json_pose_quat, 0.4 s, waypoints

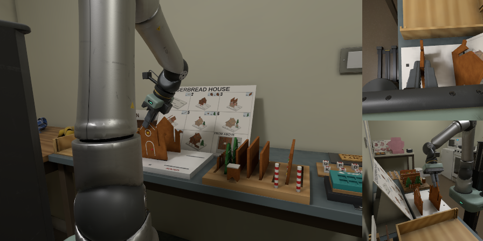R 434 214 149, 4 58 -81, 100 1 6, 6. Base. Camera -213 -270 299, 87 47 -18, 47 -88 -4
{"arm": {"position": [0.434, 0.214, 0.149], "rotation": [0.195, -0.662, -0.685, -0.236], "gripper": 0.006}, "base": [0.000, 0.000, 0.000]}

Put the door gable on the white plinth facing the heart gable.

{"arm": {"position": [0.440, 0.213, 0.145], "rotation": [0.224, -0.665, -0.675, -0.230], "gripper": 0.004}}
